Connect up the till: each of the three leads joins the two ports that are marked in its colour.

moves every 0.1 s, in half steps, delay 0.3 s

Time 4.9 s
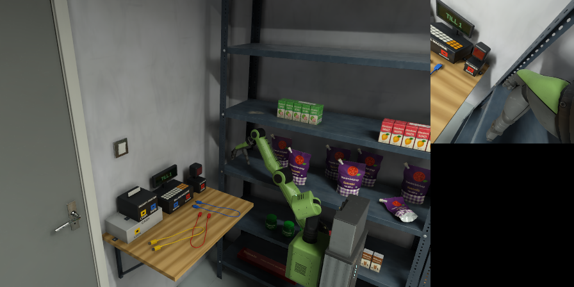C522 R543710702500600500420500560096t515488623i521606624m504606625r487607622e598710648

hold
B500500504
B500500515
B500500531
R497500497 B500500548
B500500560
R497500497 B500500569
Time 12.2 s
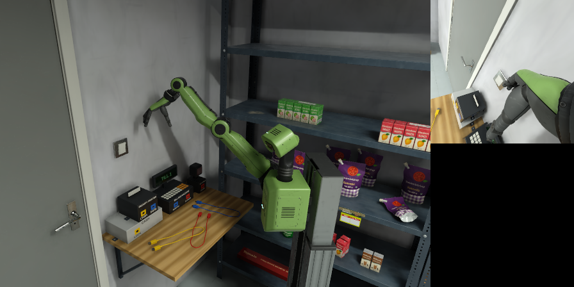C522 R433624622499600500400499498096t515488623i521606624m504606625r487607622e510624613

R498466500e496462501
R500474500e498472500
R500482500e500482500
R500488500e500490500
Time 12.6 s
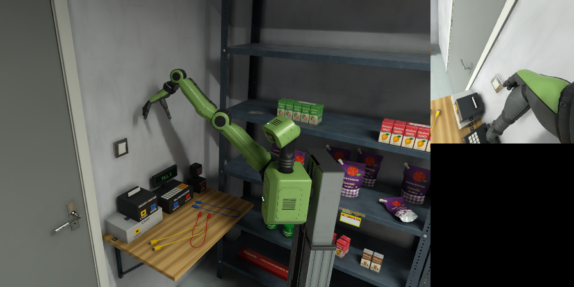C522 R433615622500600500400500498096t515488623i521606624m504606625r487607622e510614613

hold
hold
hold
hold
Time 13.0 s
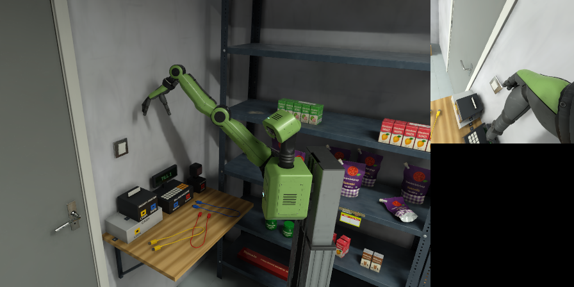C522 R433611622500600500400500498096t515488623i521606624m504606625r487607622e510610613

hold
R502492500e500492500
R502482500e500482500
R500470500e500472500
R500460498e500462500
R500452498e502454500
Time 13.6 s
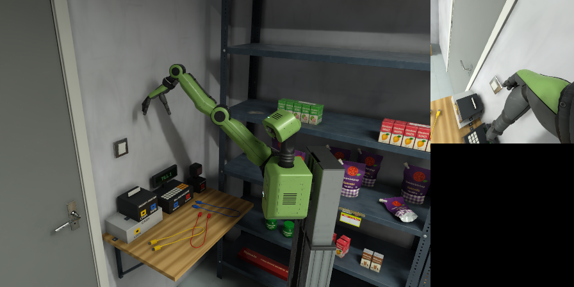C522 R433610622500600500400500498096t515488623i521606624m504606625r487607622e509610613

R500444500e504448499
R498440500e506446500
R498442500e504448499
R498448500e500452500
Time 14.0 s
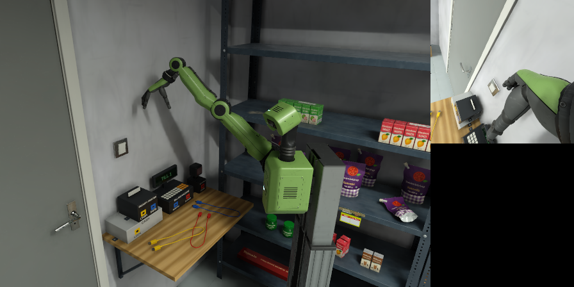C522 R433601622500600500400500498096t515488623i521606624m504606625r487607622e510602613

R498452500e500454500
R498450501e500452500
R498450501e502452500
R498450500e502452500
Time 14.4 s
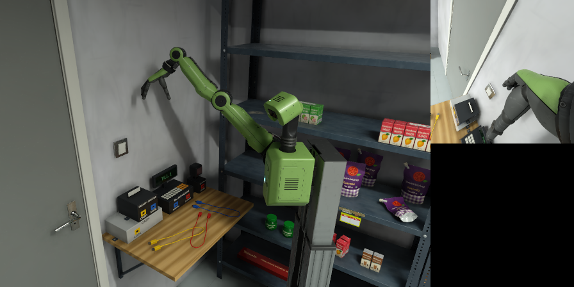C522 R433590622499600500400499498096t515488623i521606624m504606625r487607622e510591613

R498450500e500452500
R498450500e500454500
R498448500e500452500
R498450500e500452500
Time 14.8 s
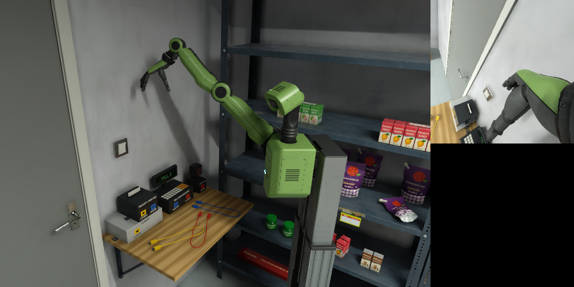C522 R433580622499600500400499498096t515488623i521606624m504606625r487607622e510582613

R498450500e502452500
R498448500e502452500
R498448500e502452500
R498448500e502452500
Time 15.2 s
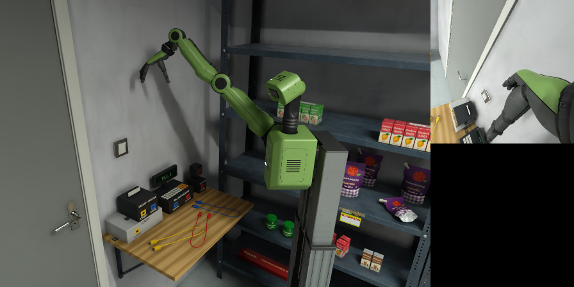C522 R433570622499600500400499498096t515488623i521606624m504606625r487607622e510572613

R498450501e500454500
R498456501e498456500
R498466501e496460501
R498476500e498472500
